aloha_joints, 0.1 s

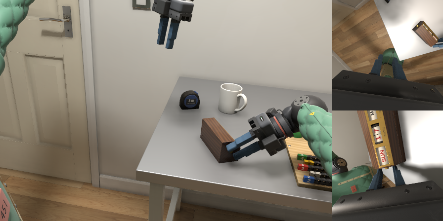R joints 84 28 -84 90 -44 90 -8, 704 44 47, -67 40 -63, 63 -14 -76, 28. L joints 141 53 -118 114 -55 100 -112, 608 290 291, -13 7 -99, 22 -97 -10, 28. Torso joints 453. Camera 203 -454 495, 44 78 -44, 88 -47 5
[2.460, 0.929, -2.062, 1.988, -0.956, 1.743, -1.962, 0.25, 1.469, 0.484, -1.458, 1.566, -0.776, 1.575, -0.135, 0.26, 0.453]

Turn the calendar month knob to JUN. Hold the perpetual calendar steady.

[2.419, 0.854, -2.107, 1.906, -0.916, 1.753, -1.852, 0.25, 1.482, 0.509, -1.457, 1.614, -0.836, 1.516, -0.134, 0.26, 0.452]
